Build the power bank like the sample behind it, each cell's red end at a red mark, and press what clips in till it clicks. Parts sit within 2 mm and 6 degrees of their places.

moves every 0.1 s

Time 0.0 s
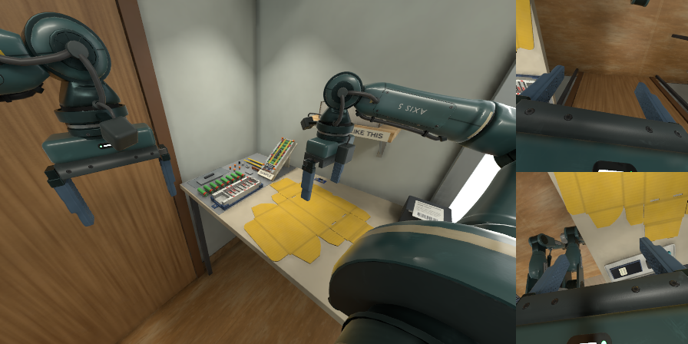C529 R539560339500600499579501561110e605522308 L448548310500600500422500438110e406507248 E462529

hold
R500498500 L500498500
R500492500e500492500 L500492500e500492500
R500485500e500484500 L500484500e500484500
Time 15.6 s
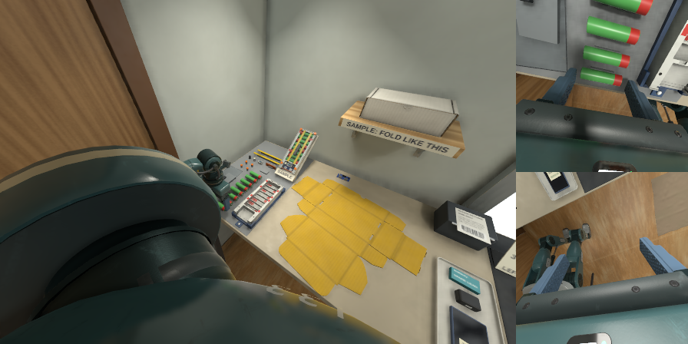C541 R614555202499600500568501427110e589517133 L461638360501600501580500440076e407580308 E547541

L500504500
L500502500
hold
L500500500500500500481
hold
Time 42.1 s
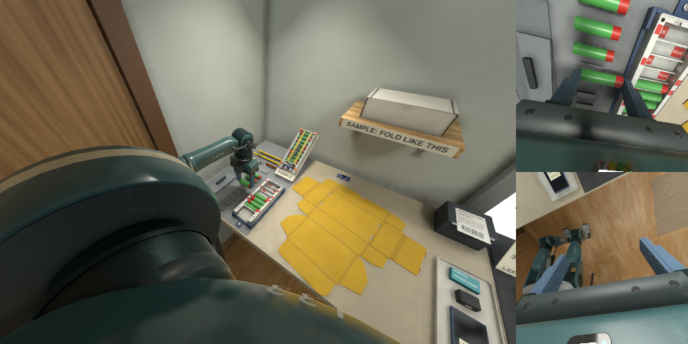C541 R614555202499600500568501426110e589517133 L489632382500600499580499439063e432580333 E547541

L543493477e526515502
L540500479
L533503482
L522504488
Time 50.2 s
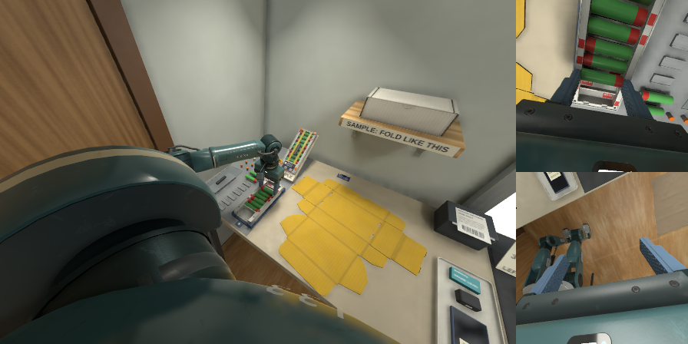C541 R614555202499600500568501426110e589517133 L511635376500600499421501561063e444574342 E547541

L500500500
L500500500500501500510
L500500500500500500508
L500500500500500500500
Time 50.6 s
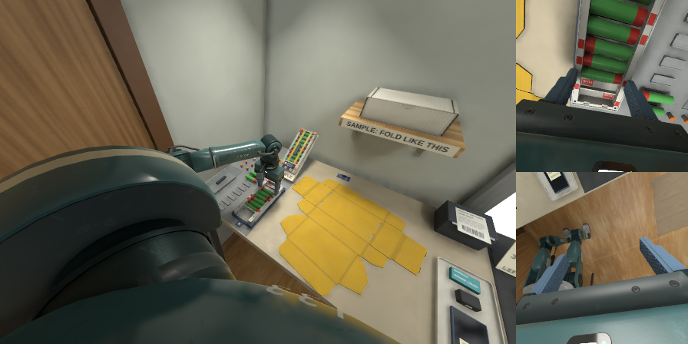C541 R614555202499600500568501426110e589517133 L511635376500600499421501561071e444574342 E547541

hold
L500499500500499500500
L499493501500492500500
L497488503500483500505
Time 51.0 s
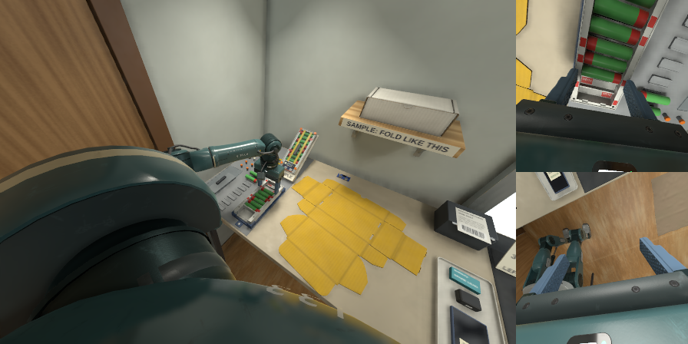C541 R614555202499600500568501426110e589517133 L511633377500600499416501555071e444574342 E547541

L494490507500470500500e499502498
L492496511500459500500
L490500512500453500500
L490500513501452500500
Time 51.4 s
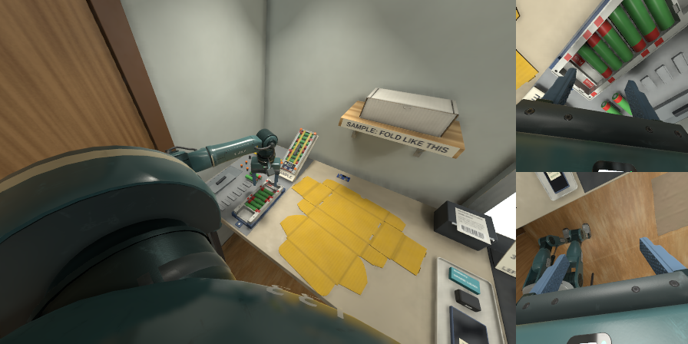C541 R614556202499600500568501426110e589517133 L507632381500600499400500499076e444575341 E547541

L490500512501452500500
L490500512500452500500
L490500512500452500500
L490500512500452500500e501506497
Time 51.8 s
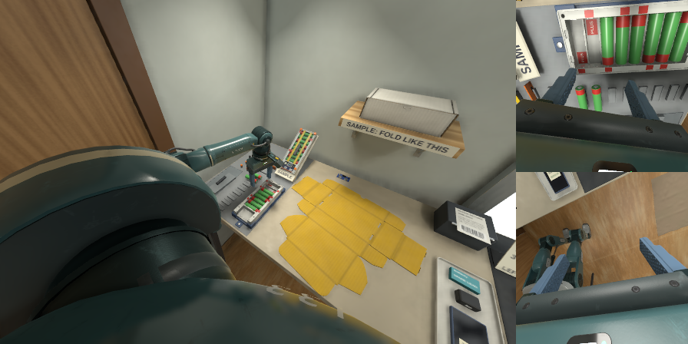C541 R614556202499600500568501427110e589517133 L503632386500600500425500434076e443575341 E547541

L490500512500452500500e502507497
L490500512500453500500e502505498
L490500513501452500500e502504498
L490502512500452500500
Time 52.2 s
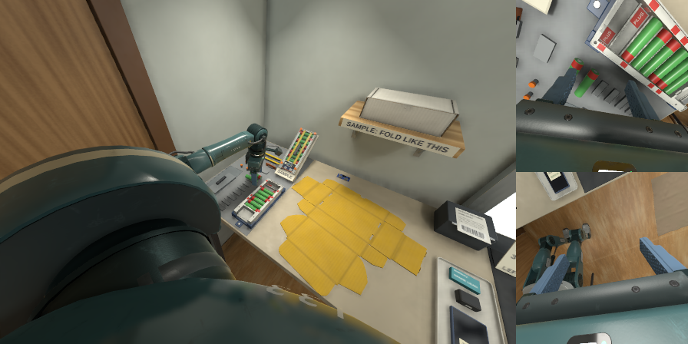C541 R614555202499600500568501426110e589517133 L499632391500600500484500401076e444578340 E547541

L490503512500452500500
L490504512500452500500
L491505512500452500500
L491505511500453500500e506507497
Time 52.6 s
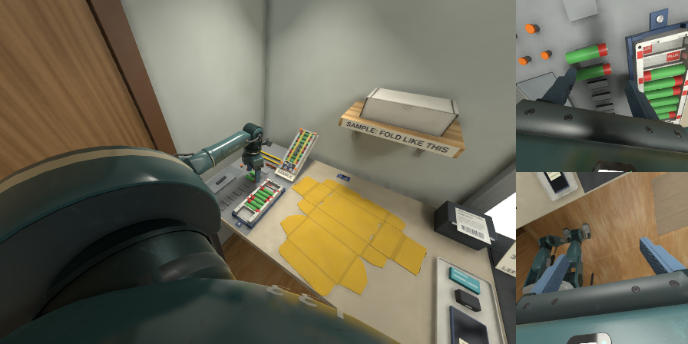C541 R614555202499600500568501426110e589517133 L495634396500600499551499414076e446579339 E547541

L492505509500459500500e506507497
L494505507500469500500
L497502504501483500500
L499500501
